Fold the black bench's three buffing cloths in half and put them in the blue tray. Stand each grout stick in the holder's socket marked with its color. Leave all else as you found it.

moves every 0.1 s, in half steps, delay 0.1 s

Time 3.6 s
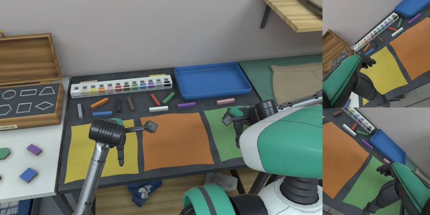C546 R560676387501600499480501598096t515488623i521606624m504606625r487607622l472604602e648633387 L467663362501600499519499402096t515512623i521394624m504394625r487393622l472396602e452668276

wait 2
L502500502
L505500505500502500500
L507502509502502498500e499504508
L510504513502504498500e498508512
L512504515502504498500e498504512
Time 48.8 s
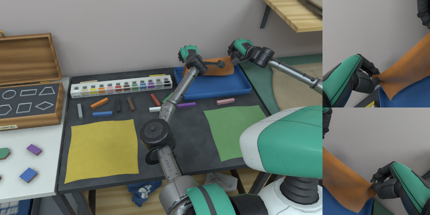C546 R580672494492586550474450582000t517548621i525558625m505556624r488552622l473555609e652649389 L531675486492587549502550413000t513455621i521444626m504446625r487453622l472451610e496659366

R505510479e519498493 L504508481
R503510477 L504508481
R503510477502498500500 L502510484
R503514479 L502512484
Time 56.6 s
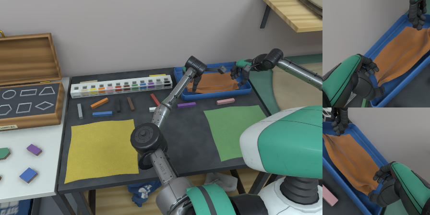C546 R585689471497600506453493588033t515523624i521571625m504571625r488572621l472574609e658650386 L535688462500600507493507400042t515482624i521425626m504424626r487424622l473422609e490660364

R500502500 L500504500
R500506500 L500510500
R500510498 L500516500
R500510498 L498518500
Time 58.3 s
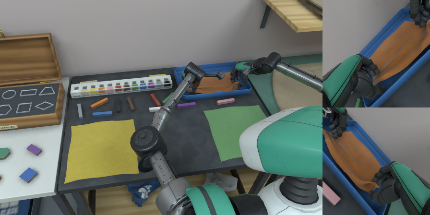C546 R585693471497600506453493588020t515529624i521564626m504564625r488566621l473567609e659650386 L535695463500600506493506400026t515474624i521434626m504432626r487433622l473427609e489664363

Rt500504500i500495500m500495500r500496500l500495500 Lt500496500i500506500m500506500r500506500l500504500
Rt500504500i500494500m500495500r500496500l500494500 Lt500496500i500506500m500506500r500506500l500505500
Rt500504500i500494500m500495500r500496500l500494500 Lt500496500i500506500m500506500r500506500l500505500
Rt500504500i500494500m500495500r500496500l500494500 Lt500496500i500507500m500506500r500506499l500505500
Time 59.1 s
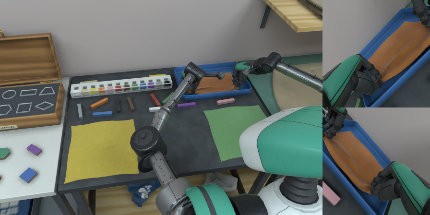C546 R585693471497600506453493588001t515536625i521552626m504553626r488557621l472553610e659650386 L535695463500600507493507400002t515465625i521449626m504447625r487447622l472439610e489664363

Rt500507499m500494499r500495500 Lt500495500m500505500r500505500l500506500
Rt501512497i499494498m500495498r500493500 Lt500493500m500505500l500506500
Rt503527489i498486494m501492495 Lt500493499i500501500m500502499l500506500
Rt505540480i497480490m501488493 Lt501482493i499507497m500505497l500505500
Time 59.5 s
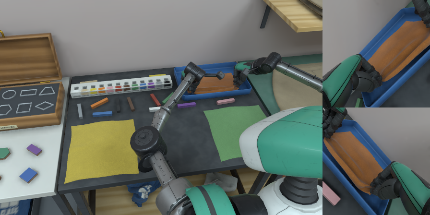C546 R585693471497600506453493588000t515538626i521550625m504548626r488548622l472549610e659650386 L535695463500600507493507400000t515462626i521453625m504451626r487453622l472448610e489664363

Rt505541478i497477489m501489494 Lt503469486i498515493m501509495
Lt505461478i497521489m501512493
hold
Lt506467481
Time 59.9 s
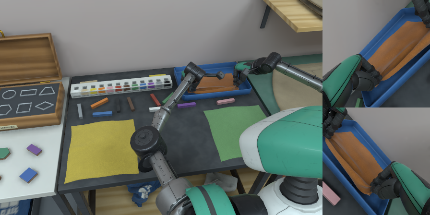C546 R585693471497600506453493588000t516539625i522550625m506546625r488547622l472549610e659650386 L535695463500600507493507400000t514454623i522452625m506453625r487453622l472451610e489663363

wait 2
R500494500 L500494500
R500488502 L500488500
R500482502 L500482502
R500480502 L500480502
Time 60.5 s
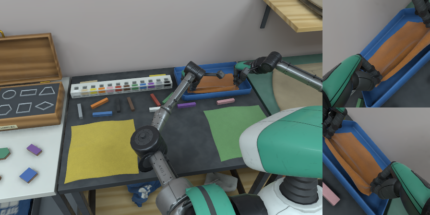C546 R584692471497600506453493588000t515539625i521550626m505546625r488547622l472549610e659650386 L535694463500600507493507400000t515454623i522452625m506453625r487453622l472451610e490663364

R498482502 L500482502
R498486502 L498486502e502486502
L498492502
R500496500
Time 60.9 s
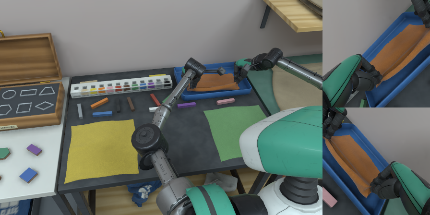C546 R584688472497600506453493588000t515539625i521550626m505546625r488547622l472549610e658649386 L535691463500600506493506400000t515454623i522451625m506453625r487453622l472451610e490661364

hold
hold
hold
R499490504502502500500 L499490504502500500500
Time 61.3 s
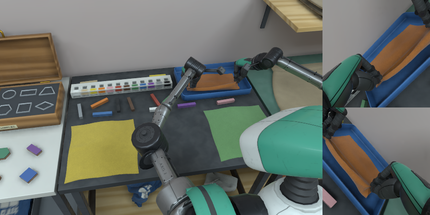C546 R584688472497600506453493588000t515539625i521550626m505546625r488547622l472549610e658649386 L535690464500600506493506400000t515454623i522451625m506453625r487453622l472451610e490660364

R497482510504502501500 L497480510504500501500
R498478512506502501500 L498476514506502501500t505468481
R498476514508504499500 L498474514506502501500
R496474519508504499500 L498470516508500503500
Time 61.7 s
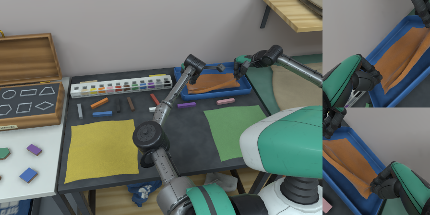C546 R584684474497599509454490588000t515539625i521550626m505546625r488547622l472549610e657648387 L534687466500600510492510401000t515454623i522451625m506453625r487453622l472451610e491659365

R496472519508504501500 L496468519508500503500t501501501i499500500m498497500r500496500l500496500
R496472519508504501500 L497468521508502503500
R497472521510504501500 L497468521508502503500t501500500
R495472521510504501500 L497472521508502503500t501491497i498507497m500501499
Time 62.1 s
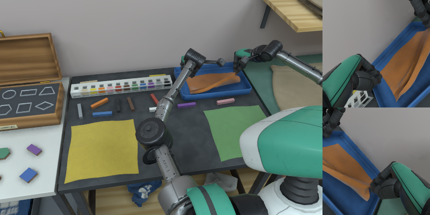C546 R583679479497599516457485589000t515539625i521550626m505546625r488547622l472549610e654646388 L534680471498599516491515402000t515456624i522449626m504451625r487450622l472448610e494656366

R495472521510504501500 L497472521508500503500t502491496m500502499
R497476521510502501500 L495474521510500503500t501494498i499505498m500501500
R497478523510500501500 L497478523510500501500t501500499i500503499m499499500
R495480525510500503500 L495480525510500501500t501501499i500502499
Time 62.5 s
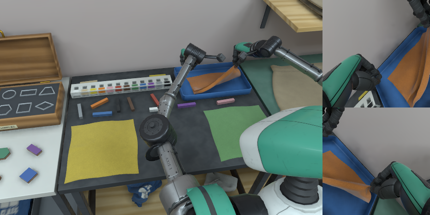C546 R582673484497597523459478588000t515539625i521550625m505546625r488547622l472549610e651645388 L532674476496597522490522403000t514455623i521448626m504450625r487449622l472447610e497654367

R495480527510500503500 L495478525512500502500i500502499
R495482527512500502500 L495478527512500502500i500502499
R495480525512500502500 L493478527512500502500
R495482525512500500500e486492502 L495480525512500502500
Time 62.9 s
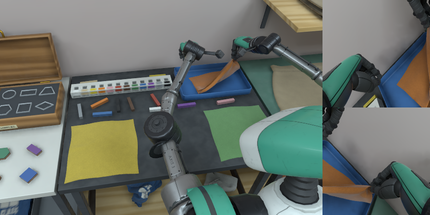C546 R581669491495595531459469586000t515539625i521550625m505546625r488547622l472549610e647645389 L531669483494595531489530405000t514457623i522449625m503450625r487449622l472447610e501651368

R493482525512500500500 L495482525512500500500
R495482525510500503500 L495482523510500501500m501501500
R497484523510500503500 L497482521510500503500
R498486518508500501500 L496484519508500503500
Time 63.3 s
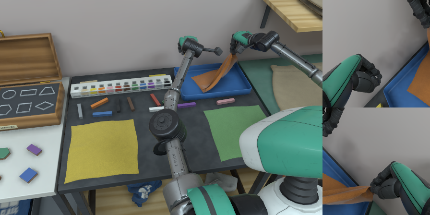C546 R579666496493592538460463584000t515539625i521550625m505546625r488547622l472549610e644644390 L530666488494592537489537408000t514457623i522449625m504450625r487449622l472447610e504650369

R498488514508500501500 L498488516506500501500
hold
R500498502 L500498502502500500500
hold
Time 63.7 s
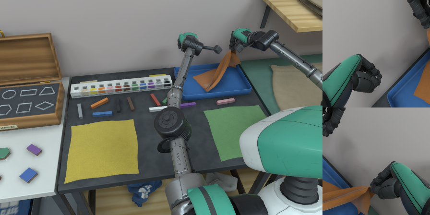C546 R579664499493591542460459582000t515539625i521550625m505546625r488547622l472549610e642644390 L530664491493591541489540409000t514457623i522449625m504450625r487449622l472447610e508649370

hold
Lt500499500
hold
hold
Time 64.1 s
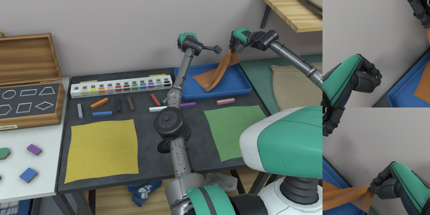C546 R579664499493591542460459582000t515539625i521550625m505546625r488547622l472549610e642644390 L530664491493591541489540409000t514457623i522449625m504450625r487449622l472447610e507649370

hold
hold
hold
hold
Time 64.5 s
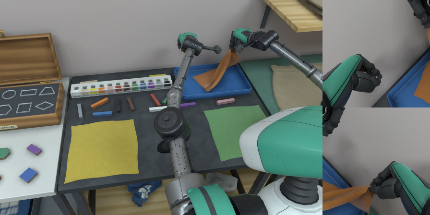C546 R579664499493591542460459582000t515539625i521550625m505546625r488547622l472549610e642644390 L530664491493591541489540409000t514457623i522449625m504450625r487449622l472447610e507649370

hold
hold
hold
hold
